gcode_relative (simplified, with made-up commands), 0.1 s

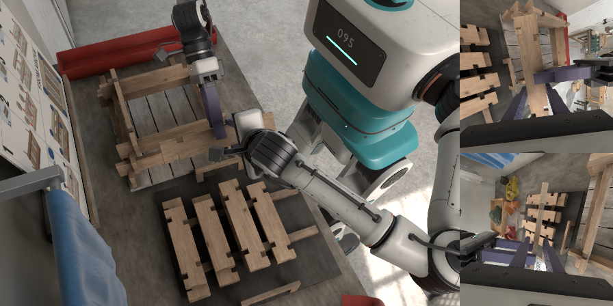R 430 -36 1021, 12 69 -71, -12 -70 -70, 34. L 400 -15 1021, -12 -70 -71, -12 -69 71, 49. Base. Camera 658 411 1709, -27 -47 -84, -87 49 1

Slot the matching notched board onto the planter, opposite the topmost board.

T1 G91 G1 X0.3 Y0.9 Z-0.7 A0.0 B0.2 C0.2 S0.4
T2 G91 G1 X0.0 Y0.0 Z0.0 A0.0 B0.0 C0.0 S39.3
